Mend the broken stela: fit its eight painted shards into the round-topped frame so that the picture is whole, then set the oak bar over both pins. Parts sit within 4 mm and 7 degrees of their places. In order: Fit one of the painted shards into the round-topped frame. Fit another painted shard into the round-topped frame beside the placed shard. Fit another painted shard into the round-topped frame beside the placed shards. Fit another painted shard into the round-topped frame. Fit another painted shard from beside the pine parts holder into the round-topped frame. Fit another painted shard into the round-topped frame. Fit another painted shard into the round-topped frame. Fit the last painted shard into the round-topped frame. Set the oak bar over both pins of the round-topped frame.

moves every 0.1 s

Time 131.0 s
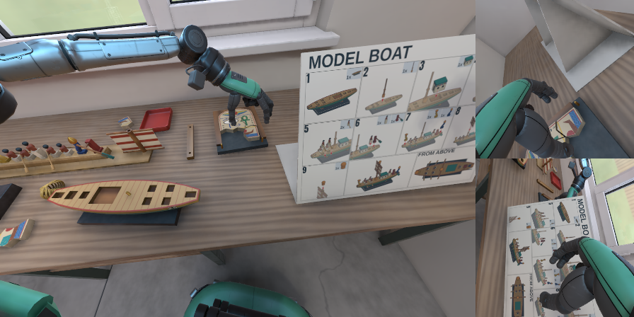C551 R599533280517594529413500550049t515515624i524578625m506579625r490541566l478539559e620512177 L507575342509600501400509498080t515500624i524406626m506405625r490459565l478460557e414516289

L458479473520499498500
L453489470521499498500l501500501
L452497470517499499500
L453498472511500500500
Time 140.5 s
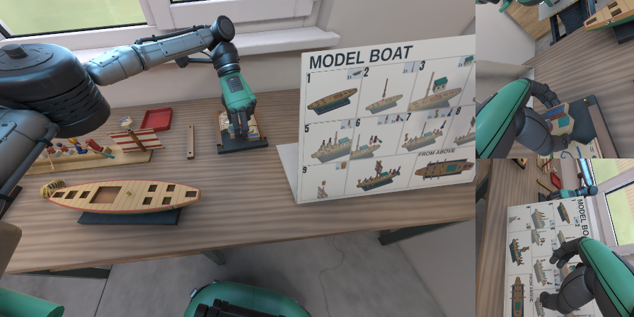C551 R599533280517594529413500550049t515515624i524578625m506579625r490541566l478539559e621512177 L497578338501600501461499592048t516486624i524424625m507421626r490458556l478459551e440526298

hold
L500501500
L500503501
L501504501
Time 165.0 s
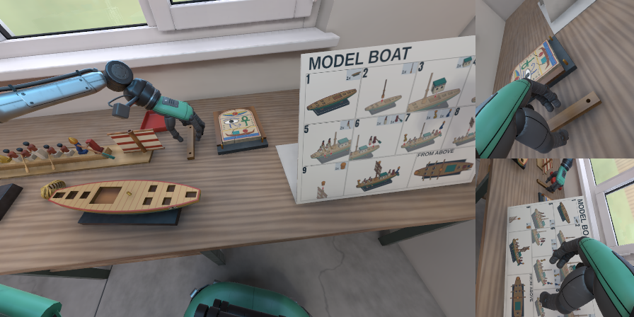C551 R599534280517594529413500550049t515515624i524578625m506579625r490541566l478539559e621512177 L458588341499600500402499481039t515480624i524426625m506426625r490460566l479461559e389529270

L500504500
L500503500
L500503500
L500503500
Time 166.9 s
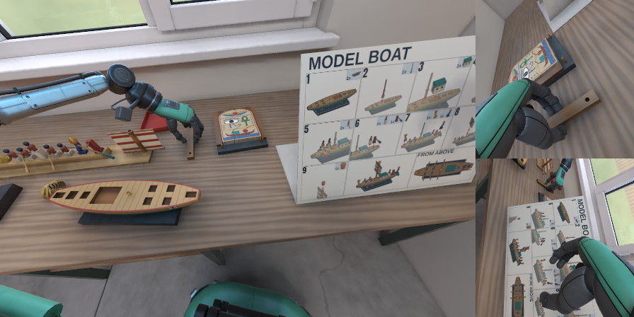C551 R599534280517594529413500550049t515515624i524578625m506579625r490541566l478539559e621512177 L458590341499600500402499481021t515472624i524436625m506435625r490460566l479461559e389530270

Lt500495500i500505500m500505500
Li500505500m500505500
Lt499500500i500501500m500503500
Lt500495498i499502499m500502499
Lt501490497i499504498m500503498r500499498l500500498
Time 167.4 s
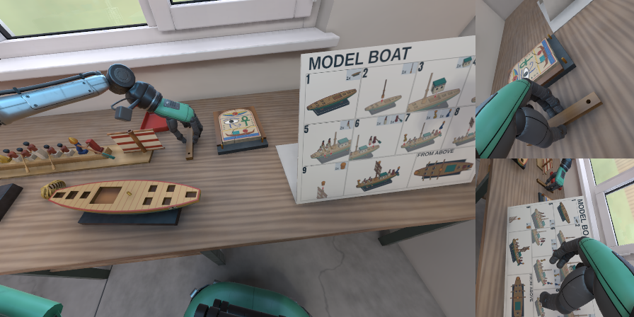C551 R599534280517594529413500550049t515515624i524578625m506579625r490541566l478539559e621512177 L458590341499600500402499481018t515471625i524439626m506439626r490460566l479461559e389530270

Lt501486496i499505498m500504497r500500497
Ll501500497
Li499506499m500505498r500500497
Lt501489497i499506498r500500497l501499498
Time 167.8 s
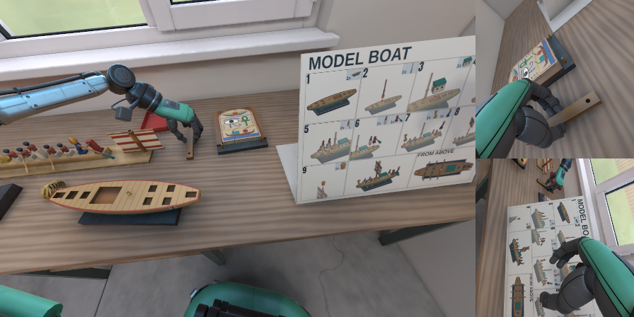C551 R599534280517594529413500550049t515515624i524578625m506579625r490541566l478539559e621512177 L458590341499600500402499481016t515469624i524439625m507438625r490460563l479461556e389530270

L500498500l500500498
L500494500m499506498r500500497l500500498
L500488499
L504480497501504499500r500499497l500499498
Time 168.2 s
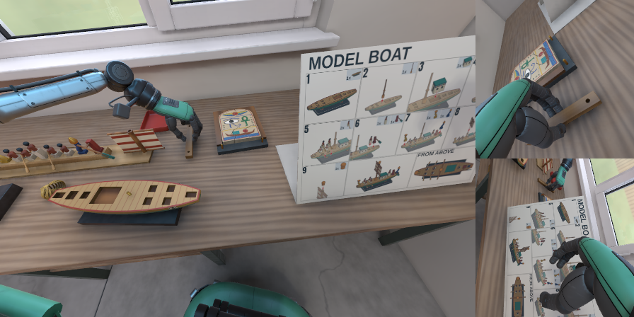C551 R599534280517594529413500550049t515515624i524578625m506579625r490541566l478539559e621512177 L458588341499600500402499481016t515469624i523439625m506439625r490460559l479460554e389529270

L510474494502510499500
L516477490504518499500
L520484488505524499500r499499498l500499498
L523490487507527500500e510494511
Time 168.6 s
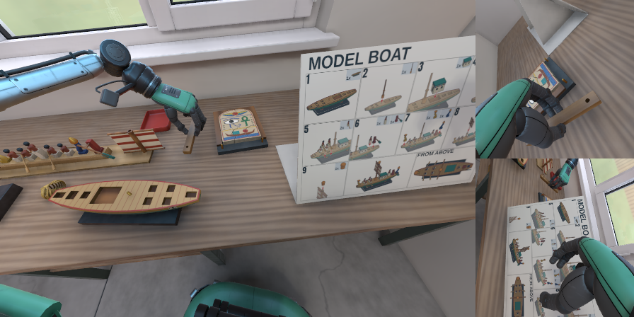C551 R599534280517594529413500550049t515515624i524578625m506579625r490541566l478539559e621512177 L463579338501600504400501500016t515469624i523439625m506439625r490459558l479459552e391528272

L524492487508527500500
L525492488508527501500r500498499
L526493489506527501500
L527494492503528502500
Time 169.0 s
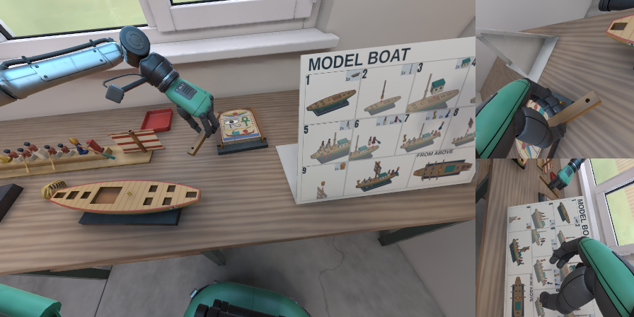C551 R599534280517594529413500550049t515515624i524578625m506579625r490541566l478539559e621512177 L474576333504599515409498540016t515469624i523439625m506439625r490458556l478458551e397526279

L528495495500528503500
L529495497497527504500e540493528
L529495498495527504500e546493527
L528495500494527504500e551497525
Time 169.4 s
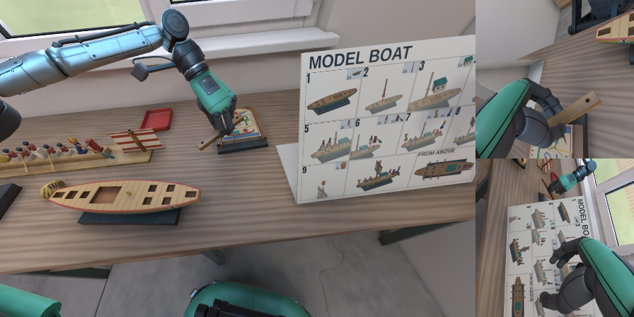C551 R599534280517594529413500550049t515515624i524578625m506579625r490541566l478539559e621512177 L488573331506599510437496577016t515469624i523439625m506439625r490457556l478458551e414524290

L528496501494527504500e556499522
L526503503494527503500e558504518
L523510503495525502500e553507512
L515517502497518501500e536509506
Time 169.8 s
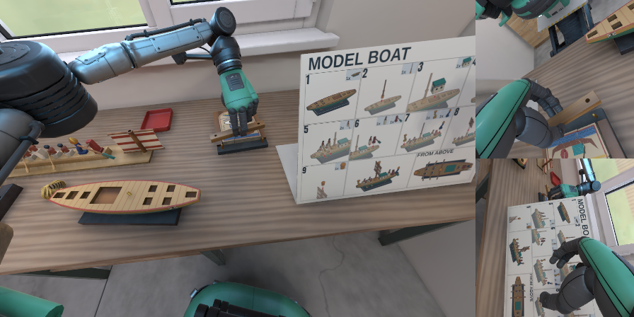C551 R599534280517594529413500550049t515515624i524578625m506579625r490541566l478539559e621512177 L499575332504600499472502596016t515469624i523439625m506439625r490457556l478458551e437525298

L507519501499509500500e518509503
L501512500500503500500
L499504500
hold
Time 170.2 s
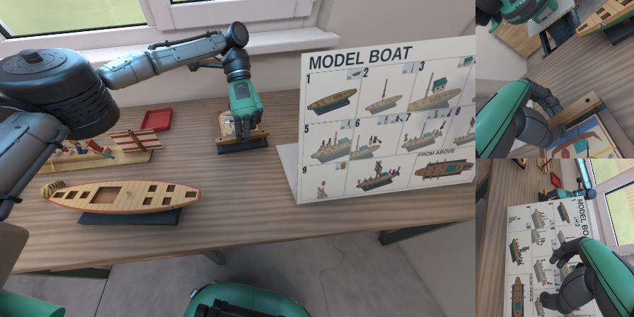C551 R599533280517594530413500550049t515515624i524578625m506579625r490541566l478539559e621512177 L501580332503600497480503598016t515469624i523439625m506439625r490457556l478458551e442528299

hold
L501503500501501502500
L501506501501502503500
hold
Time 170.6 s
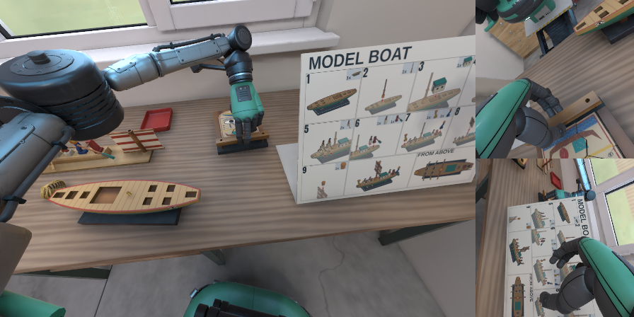C551 R599534280517594529413500550049t515515624i524578625m506579625r490541566l478539559e621512177 L501582332501600498482502598016t515469624i523439625m506439625r490457556l478458551e444528299

L500501500
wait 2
L499500500
L499501500
L499502500
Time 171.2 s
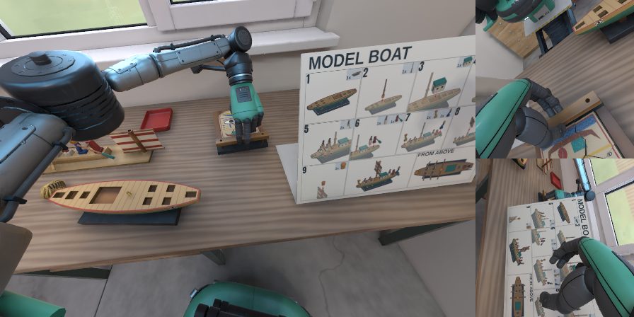C551 R599534280517594529413500550049t515515624i524578625m506579625r490541566l478539559e621512177 L501582332501600498482502598016t515469624i523439625m506439625r490457556l478458551e444528299

L499502500
L499502500
L500502499
L500503499
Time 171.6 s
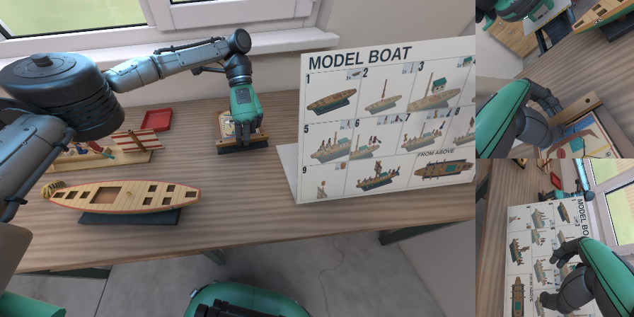C551 R599534280517594529413500550049t515515624i524578625m506579625r490541566l478539559e621512177 L501583332501600498482502598016t515469624i523439625m506439625r490457556l478458551e444529299

L500503500
L500500500
hold
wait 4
L500499500t501490498i500505499m500505498
